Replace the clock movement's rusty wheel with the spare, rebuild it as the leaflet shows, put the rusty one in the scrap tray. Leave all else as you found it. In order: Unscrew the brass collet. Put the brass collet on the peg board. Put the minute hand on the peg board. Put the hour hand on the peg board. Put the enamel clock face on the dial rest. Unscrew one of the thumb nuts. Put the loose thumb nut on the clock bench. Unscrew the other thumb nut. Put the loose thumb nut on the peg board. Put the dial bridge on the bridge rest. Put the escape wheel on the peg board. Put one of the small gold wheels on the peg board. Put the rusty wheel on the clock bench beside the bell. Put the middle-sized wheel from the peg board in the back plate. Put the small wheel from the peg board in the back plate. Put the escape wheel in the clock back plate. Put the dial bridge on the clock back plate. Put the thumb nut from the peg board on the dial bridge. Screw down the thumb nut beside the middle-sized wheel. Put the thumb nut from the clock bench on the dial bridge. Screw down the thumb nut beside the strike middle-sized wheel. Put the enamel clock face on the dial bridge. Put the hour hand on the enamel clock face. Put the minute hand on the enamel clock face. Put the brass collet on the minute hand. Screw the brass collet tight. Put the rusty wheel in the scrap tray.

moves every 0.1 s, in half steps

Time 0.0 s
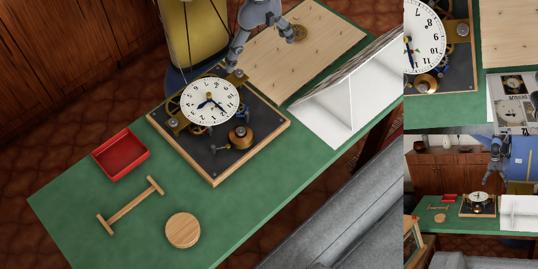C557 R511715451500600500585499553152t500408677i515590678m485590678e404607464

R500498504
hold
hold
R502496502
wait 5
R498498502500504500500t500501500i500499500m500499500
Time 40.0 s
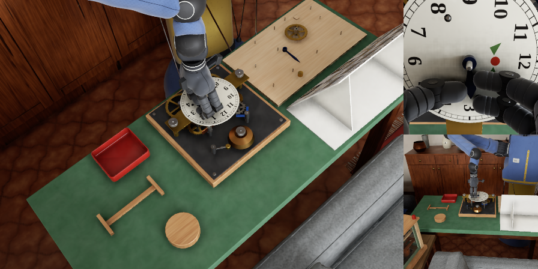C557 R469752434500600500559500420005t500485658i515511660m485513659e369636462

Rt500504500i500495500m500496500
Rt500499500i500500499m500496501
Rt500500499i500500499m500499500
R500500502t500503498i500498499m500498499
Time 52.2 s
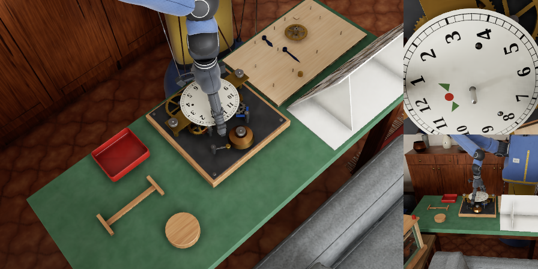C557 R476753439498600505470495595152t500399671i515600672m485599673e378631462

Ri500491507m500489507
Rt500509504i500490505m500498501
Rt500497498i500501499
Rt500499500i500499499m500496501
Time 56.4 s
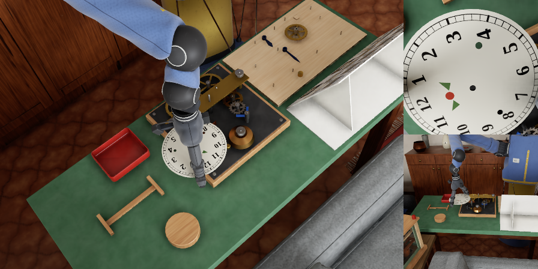C557 R465744393500600506483494598152t500406675i515595676m485595676e385630459

R478520405496510502500e543528474
R480524405496510500500e547532472
R478528407496508500500
R480528407496508500500
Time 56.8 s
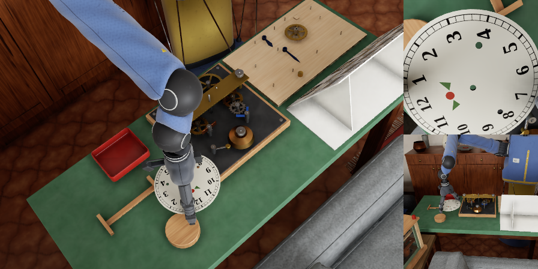C557 R460751371500600506489494599152t500406676i515595676m485595676e395636454

R480528411496508502500
R484526417498508502500
R485528433t500506502i500492503m500492503
R490532452496504500500t500505502i500493503m500494502
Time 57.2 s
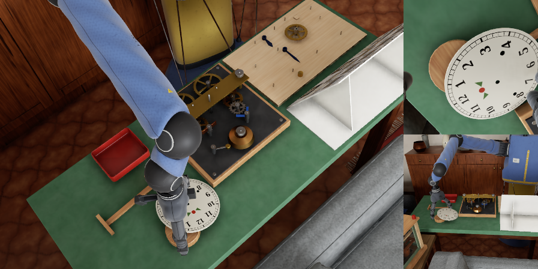C557 R456758354500600507495493600150t500415679i515589678m485585680e409645448

R495528476t500495498i500497501m500501499
Rt500497499i500497500m500500499
Rt500495498i500503499m500505498
Rt500498499i500502499
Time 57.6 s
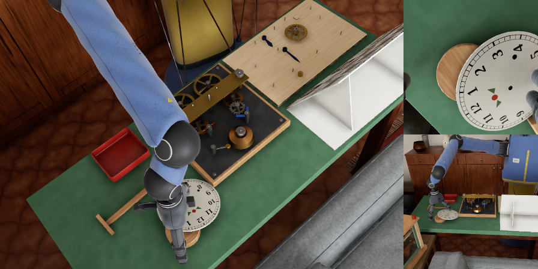C557 R455761352500600505495495600151t500412678i515585679m485585679e410648447

Rm500503499
Rt500499499
R502490508500488502500t500490496i500510496m500510496
R505476520498468504500t500485492i500515492m500515492
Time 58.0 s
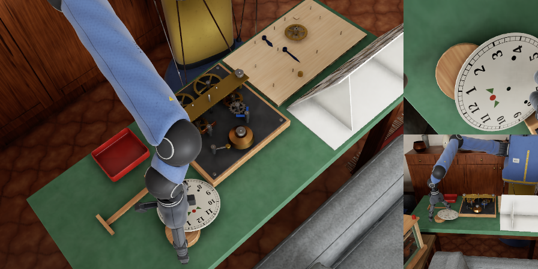C557 R456760352499600505492495599152t500409677i515589678m485589678e410648447

R507468530496454506500m500513493e496482506
R507472532496450506500t500493495e492486506
R505484528498454506500i500503498
R507488522498460506500
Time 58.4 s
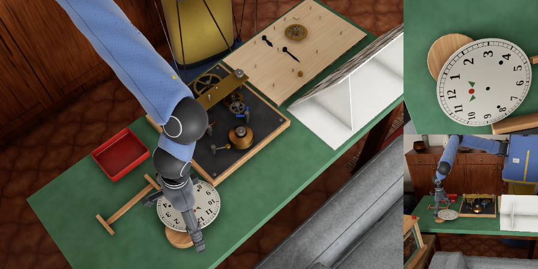C557 R457755359494600500454497589152t500396669i515602671m485602671e407641450

R505494520498466506500e494502500
R505494520496468506500e486510497
R503496520496466506500
R503496520496466504500
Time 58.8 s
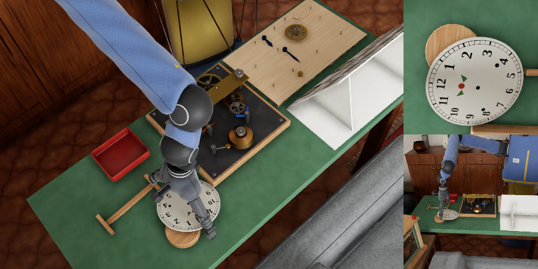C557 R458755362490599495432497573152t500396669i515602671m485602671e403639451

R505498520496466504500
R503498520496466504500e478510499
R505498518496468504500e472516499
R501500518494468502500
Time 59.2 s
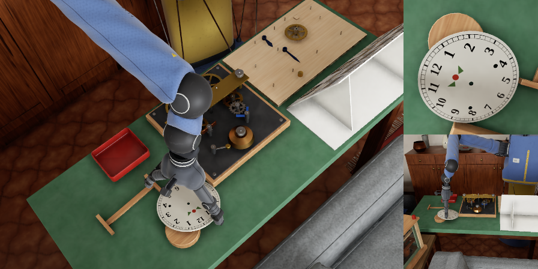C557 R458756366489599489416497554152t500396669i515602671m485602671e397638453

R505498520494466502500
R505498522494466502500e468512503
R503502520494468502500e464524498
R501506516496470502500e466524499
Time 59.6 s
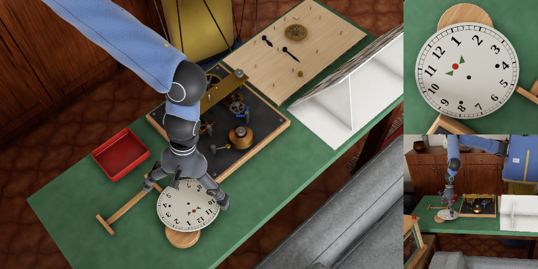C557 R459756369491598482406497533152t500396669i515602671m485602671e390639454

R501510512496470502500e464534496
R504516510496466500500e464536496
R502516508496472500500
hold
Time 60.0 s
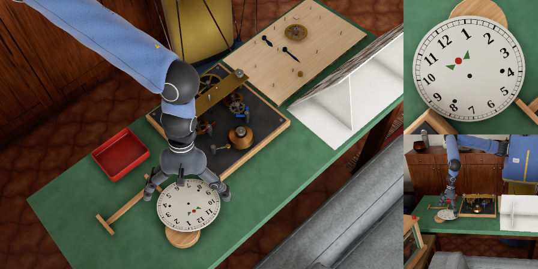C557 R459760371495597477400497509152t500396669i515602671m485602671e382643454

R502498504
hold
hold
R500510500
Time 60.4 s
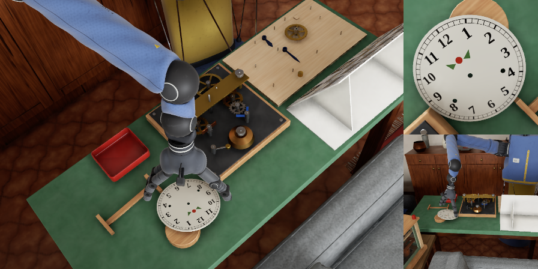C557 R459760371495597477400497510152t500396669i515602671m485602671e382643454

R500524496500498500500
R500530494e501538486
R502526494e495548486
R502522498e497542488
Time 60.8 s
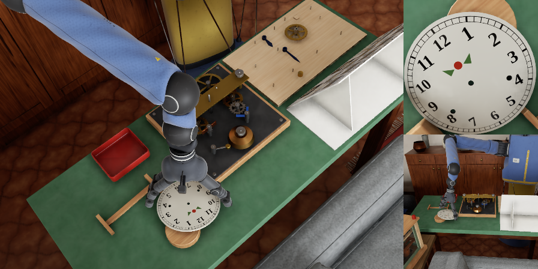C557 R459767369495597478400497509152t500396669i515602671m485602671e382650452

R500516498e500524492
R500510498e500514496
R502508500e502512496
Re504510496
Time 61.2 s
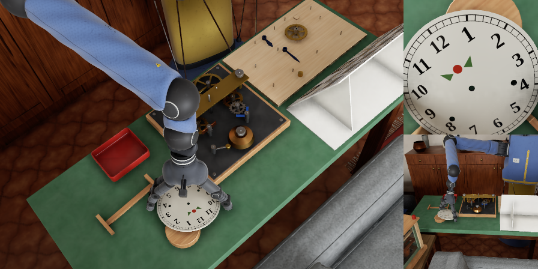C557 R459770368496597477400497509152t500396669i515602671m485602671e382653451

R500500502
hold
hold
Rt500504503i500497503m500497503
Rt500512507i500489507m500489507
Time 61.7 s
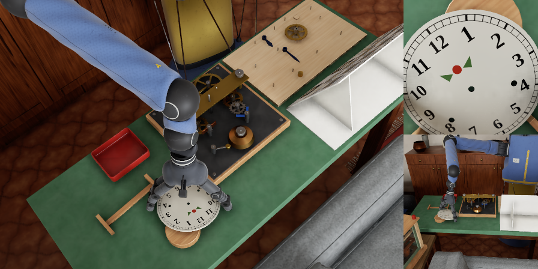C557 R459770368496597477400497509152t500396669i515602671m485602671e382653451

Rt500512507i500488507m500488507
Rt500505502i500498501m500497501
Rt500501501i500498501m500498501
Rt500505502i500496501m500495501
Rt500507503i500493503m500493503
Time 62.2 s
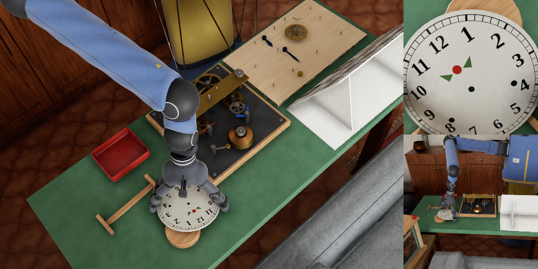C557 R459770368495597477400497509152t500404674i515596675m485596675e382653451

Ri500494502
Rt500508504i500493503m500493504
hold
Rm500492503
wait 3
R502494500
R502490500
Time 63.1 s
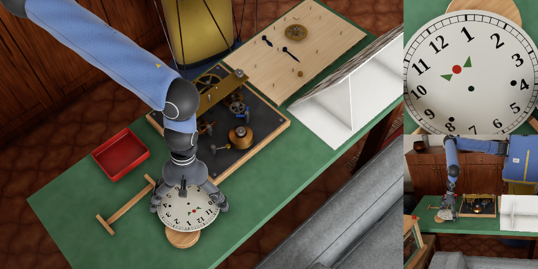C557 R459770368496597477400497509152t500404675i515594676m485594676e382653451

R500488498
R500486498
R500484498504500498500
R502484498510500498500
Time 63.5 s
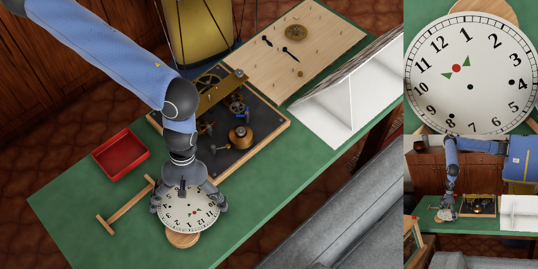C557 R459768367496598479400498509152t500406676i515592677m485592676e382652451

R500482496514500501500t500510504i500493503m500492504
R500484496514500501500t500509503i500492503m500492503
R502490498t500506502
R500494502502500500500t500504501i500495501m500495501
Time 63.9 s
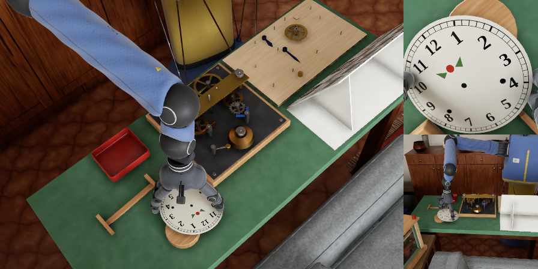C557 R459766366497599487400498508146t500416680i515584680m485585680e386651450

Rt500503501m500496501
R502496502m500496501
Rt500501500
Rt500495498i500504499m500502499
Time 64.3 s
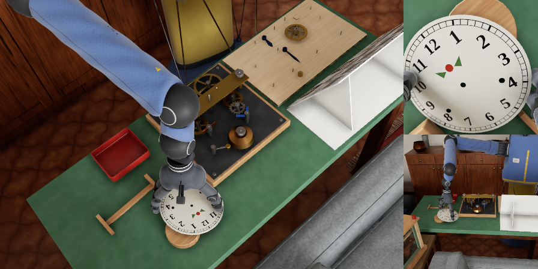C557 R459765366497599488400498508141t500419680i515582680m485583680e387651450

Rt500484493i500513495m500512495
Rt500478490i500519492m500518492
Rt500481490i500516492m500516492
Rt500490494
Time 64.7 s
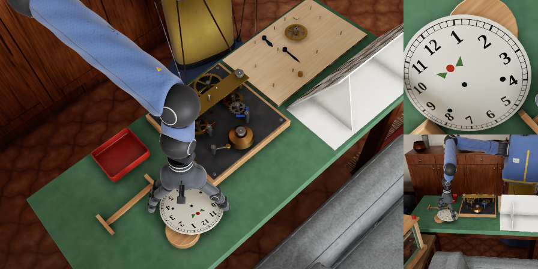C557 R459766366497599487400498508152t500399672i515598674m485598673e387651450

Ri500504497
Rm500502499
hold
hold
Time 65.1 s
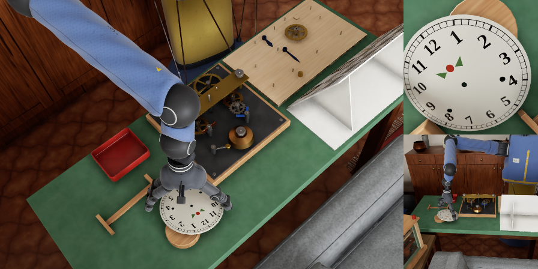C557 R459766366497599487400498508152t500396669i515602671m485603671e387651450

R502494502500502500500
R504482502504514496500
R504472504506528492500
R504478504506532492500
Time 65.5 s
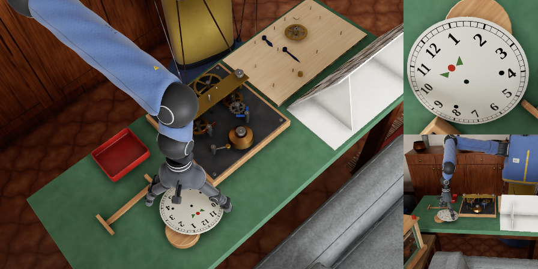C557 R459762366499600491403501522152t500396669i515602671m485603671e386652450

R502490504502530494500
R502496502500530494500
R502494502500530494500
R502494502500530496500e500508498
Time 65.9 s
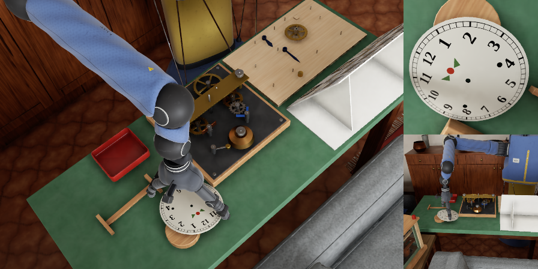C557 R460762367501600492411505545152t500396669i515602671m485603671e385654450

R502494502498530496500
R504494504498530494500
R502494504498530494500
R500496502498530494500
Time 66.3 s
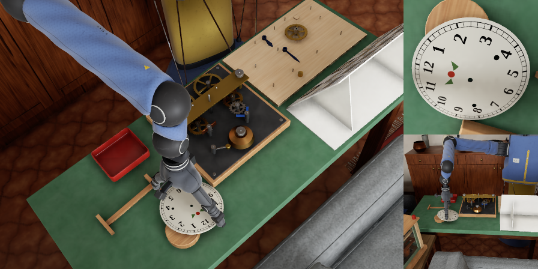C557 R460761367503599490424509564152t500396669i515602671m485603671e382655451

R502496502498532494500
R502496504498532496500
R502496504498530496500
R504494504496530496500
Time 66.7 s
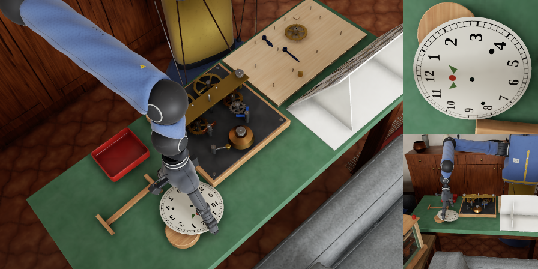C557 R460761367504599488440512579152t500396669i515602671m485603671e380657451

R502494504496530496500
R502494504496530496500e492508502
R502496504496530496500
R502496502496530496500
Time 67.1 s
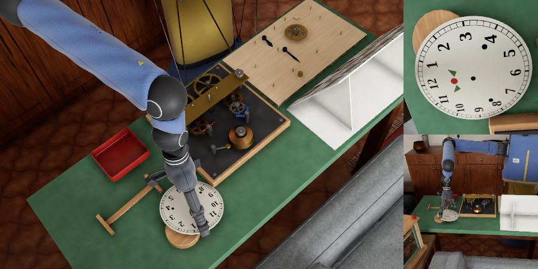C557 R460761367504599485460516590152t500396669i515602671m485603671e377658451

R502496502496530496500
R502496504494530496500e500496500
R504496504494528498500e506482502
R504494504496522498500
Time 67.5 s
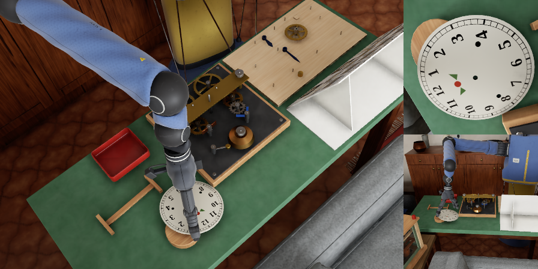C557 R461760367503598480485520597152t500396669i515602671m485603671e377657452

R502496504498514498500
R500498502
R500496502500502500500
hold
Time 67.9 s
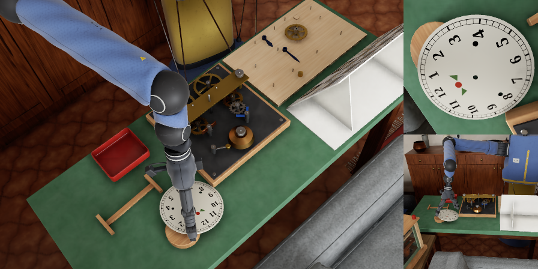C557 R461760367503598479490521597152t500396669i515602671m485603671e376657452

hold
R500508500e508504496
R500520498
R502522498
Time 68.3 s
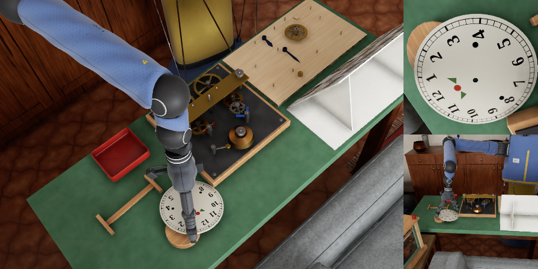C557 R461764366502598479490521597152t500396669i515602671m485603671e377657452

R500516500
R500506502
hold
R502496504
hold
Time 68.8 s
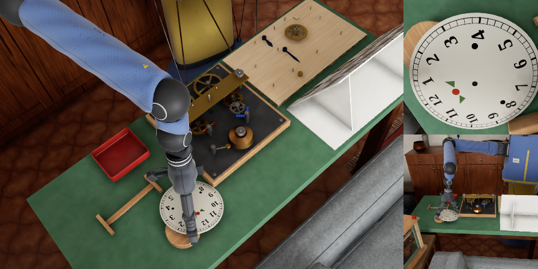C557 R461766366502598479490521597152t500396669i515602671m485603671e377659451

hold
R500498502
R500500502
hold
R502498502
